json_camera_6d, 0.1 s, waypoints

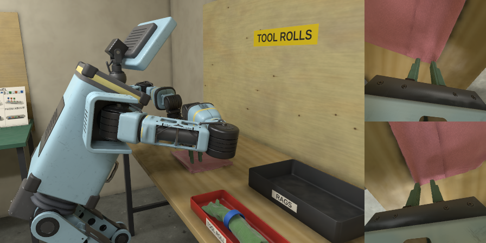R 58 160 1228, 9 96 27, 95 -16 28, 26. L -28 108 1447, 8 96 26, -89 19 -42, 26. Base. Camera 501, -2 -97 -24
{"right": {"position": [0.058, 0.160, 1.228], "rotation": [-0.313, -0.231, 0.921, 0.946, -0.164, 0.280], "gripper": 0.026}, "left": {"position": [-0.028, 0.108, 1.447], "rotation": [0.453, 0.195, -0.870, -0.888, 0.189, -0.420], "gripper": 0.026}, "base": [0.000, 0.000, 0.000]}

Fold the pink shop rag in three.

{"right": {"position": [0.081, 0.155, 1.237], "rotation": [-0.220, -0.241, 0.945, 0.973, -0.117, 0.197], "gripper": 0.026}, "left": {"position": [-0.004, 0.103, 1.456], "rotation": [0.537, 0.181, -0.824, -0.842, 0.181, -0.509], "gripper": 0.026}, "base": [0.000, 0.000, 0.000]}
